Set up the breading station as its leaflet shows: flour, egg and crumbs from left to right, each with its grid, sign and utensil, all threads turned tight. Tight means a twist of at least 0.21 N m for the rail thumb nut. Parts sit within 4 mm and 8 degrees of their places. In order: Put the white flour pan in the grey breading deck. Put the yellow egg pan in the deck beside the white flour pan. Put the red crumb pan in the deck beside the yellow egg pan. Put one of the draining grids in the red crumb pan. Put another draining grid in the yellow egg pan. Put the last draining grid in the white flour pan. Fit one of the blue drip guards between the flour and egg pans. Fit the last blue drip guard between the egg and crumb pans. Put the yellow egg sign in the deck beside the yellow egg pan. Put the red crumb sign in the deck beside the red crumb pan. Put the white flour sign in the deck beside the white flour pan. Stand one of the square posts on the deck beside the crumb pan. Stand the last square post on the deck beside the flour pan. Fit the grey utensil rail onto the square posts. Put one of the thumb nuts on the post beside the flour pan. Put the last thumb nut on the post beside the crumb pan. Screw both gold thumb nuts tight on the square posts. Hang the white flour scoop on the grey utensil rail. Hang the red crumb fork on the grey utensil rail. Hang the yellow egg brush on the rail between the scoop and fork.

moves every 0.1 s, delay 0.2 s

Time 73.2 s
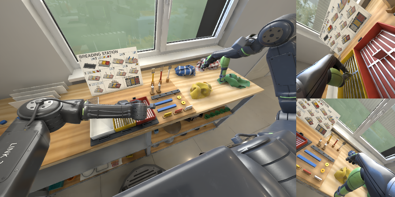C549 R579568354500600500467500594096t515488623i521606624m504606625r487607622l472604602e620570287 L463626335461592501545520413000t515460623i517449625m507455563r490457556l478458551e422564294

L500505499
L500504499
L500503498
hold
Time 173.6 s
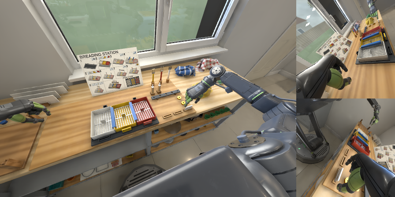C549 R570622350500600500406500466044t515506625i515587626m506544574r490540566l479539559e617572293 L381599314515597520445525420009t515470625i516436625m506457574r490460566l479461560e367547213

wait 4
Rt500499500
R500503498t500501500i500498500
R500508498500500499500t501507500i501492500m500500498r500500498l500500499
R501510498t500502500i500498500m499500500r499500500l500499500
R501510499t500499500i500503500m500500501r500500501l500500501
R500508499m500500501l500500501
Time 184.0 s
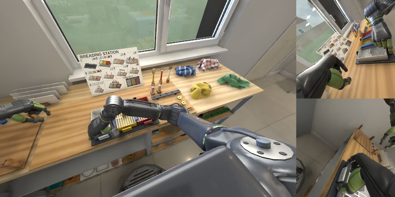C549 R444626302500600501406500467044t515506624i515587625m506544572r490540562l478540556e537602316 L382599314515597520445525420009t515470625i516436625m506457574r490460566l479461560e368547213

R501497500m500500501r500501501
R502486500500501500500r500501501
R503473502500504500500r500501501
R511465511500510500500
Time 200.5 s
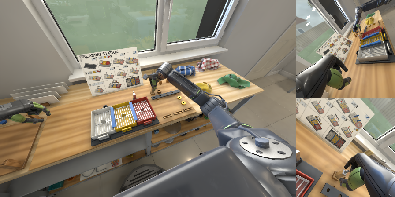C549 R512620389500600501467499594020t516522624i515571625m507543574r490540566l479539559e577592318 L382599314515597520445525420009t515470625i516436625m506457574r490460566l479461560e368547213

R501500500
hold
R501499499
Rt499502500i500497500
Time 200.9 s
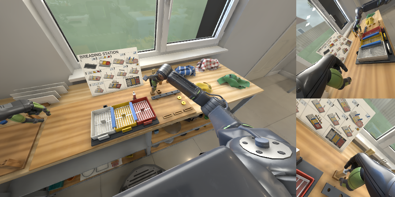C549 R512621389500600501467499594020t516522624i515571625m507543574r490540566l479539559e578592318 L382599314515597520445525420009t515470625i516436625m506457574r490460566l479461560e368547213

Rt499504500i500494500
hold
Rt500504500i500494500
Rt500504500i500494500
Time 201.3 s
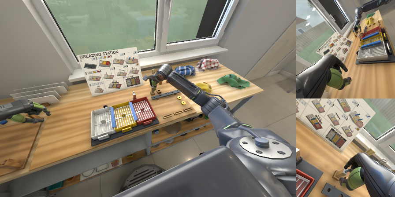C549 R512621389500600501467499594017t515524624i515569626m507543574r490540566l479539559e578592318 L382599314515597520445525420009t515470625i516436625m506457574r490460566l479461560e368547213

Rt500504500i501494500
Rt500504500i501494500
Rt500504500i501494500
Rt500501500i500499499
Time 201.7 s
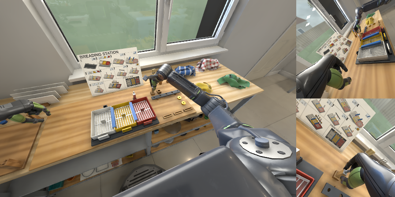C549 R512621389500600501467499594008t515529624i515561626m507543574r490540566l479539559e578592318 L382599314515597520445525420009t515470625i516436625m506457574r490460566l479461560e368547213

Rt501505499i501493498r500500499
Rt501511496i502488495m500500497r500500497l500500498
Rt502517494i503482493l501500497
Rm500500497r500500497
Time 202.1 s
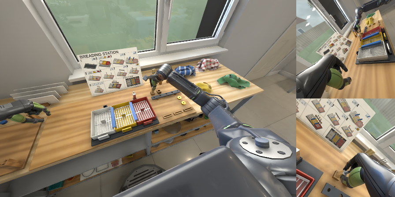C549 R512621389500600501467499594006t515531624i516559626m507544574r490540566l479539559e578592318 L382599314515597520445525420009t515470625i516436625m506457574r490460566l479461560e368547213

R501493499i503484494m500500497r500500497l501501498
R501486499m500500497r500500497l500500498
R500475499m500500497r500500497l500500498
R499466499
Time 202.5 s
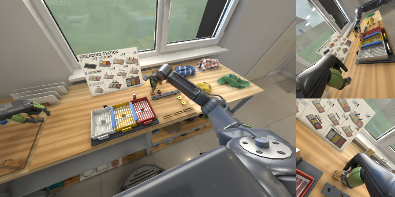C549 R512620388501600501467499594004t515532624i516557625m507544570r490540562l479540556e578592318 L382599314515597520445525420009t515470625i516436625m506457574r490460566l479461560e368547213

R492459495m500500497r500501497l500501498
R482453491
R470455485m500500497l500501498
R461464480r499501498l500501498
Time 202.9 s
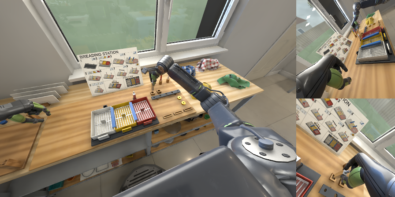C549 R510607388500600501467499594004t515532624i517558625m507544567r490540559l479540554e576587322 L382599314515597520445525420009t515470625i516436625m506457574r490460566l479461560e367547213

R454472476
R451480474m500501499r500501499
R449488473
R449493474e457492504
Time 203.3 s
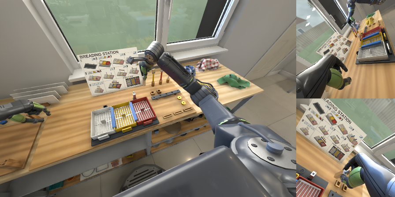C549 R494591380500600501467499594004t515532624i517558625m507544564r490542556l478542551e562581328 L382599314515597520445525420009t515470625i516436625m506457574r490460566l479461560e368547213

R449497474
R449499473e460487500
R448502472e466478501
R449506473e466474500
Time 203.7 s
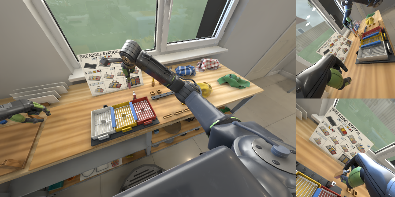C549 R471588369501600501467499594004t515532624i517558625m507545563r490542556l478542551e543578330 L382599314515597520445525420009t515470625i516436625m506457574r490460566l479461560e368547213

R452512475e463485494
R454517476e461497488
R460523478e465505485
R470528483500500501500e477503489
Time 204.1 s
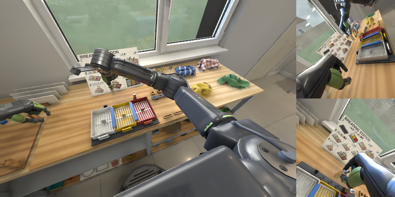C549 R448591359501600501467499594004t515532624i517558625m507545563r490542556l478542551e528570330 L382599314515597520445525420009t515470625i516436625m506457574r490460566l479461560e368547213

R483529490e489499495
R493526495e496498499
R499516498e499499500
hold
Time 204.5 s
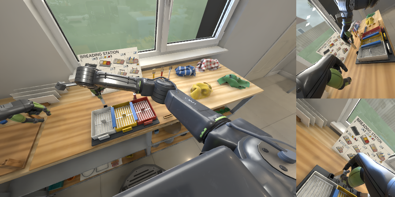C549 R434603352501600501467499594004t515532624i517558625m507545563r490542556l478542551e518571326 L382599314515597520445525420009t515470625i516436625m506457574r490460566l479461560e368547213

hold
R501499499
R501499499
hold
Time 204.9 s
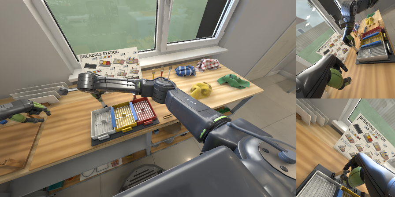C549 R433608351500600501467499594004t515532624i517558625m507545563r490542556l478542551e518570326 L382599314515597520445525420009t515470625i516436625m506457574r490460566l479461560e368547213

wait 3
Rt503515495r499501500
R502500500500501500500
R502502501
R501503502500501499500e497494500
R501503501e498492501
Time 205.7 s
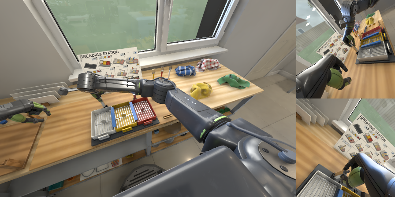C549 R433608351500600501468499595004t516532624i517558625m507545563r490543556l478542551e518571326 L382599314515597520445525420009t515470625i516436625m506457574r490460566l479461560e368547213

R501503500e500494501
R502504500e499498500
R502503500e498497500
R501504499e499497500
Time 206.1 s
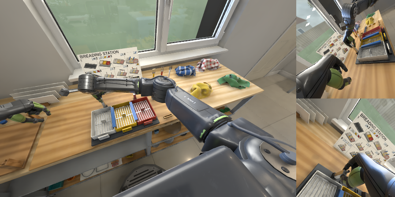C549 R433610352501600501468500595004t516532624i517558625m507545563r490543556l478542551e518568326 L382599314515597520445525420009t515470625i516436625m506457574r490460566l479461560e368547213

R501504499e500494501
R502504499e499495501
R502503500e498497500
R501503499499500500500e499495500
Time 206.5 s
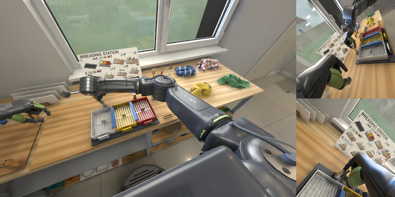C549 R433612352501600501468499595004t516532624i517558625m507545563r490543556l478542551e518567327 L382599314515597520445525420009t515470625i516436625m506457574r490460566l479461560e368547213

R501504499e499495500
R501504499
R502503499
R502504499
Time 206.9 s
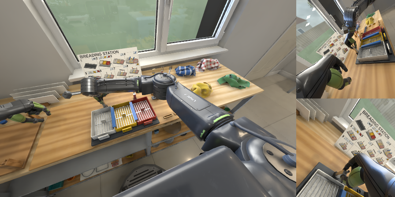C549 R433614352501600500468500595004t516532624i517558625m507545563r490543556l478542551e518565327 L382599314515597520445525420009t515470625i516436625m506457574r490460566l479461560e368547213

R502504499
R501504499
R501504499
hold
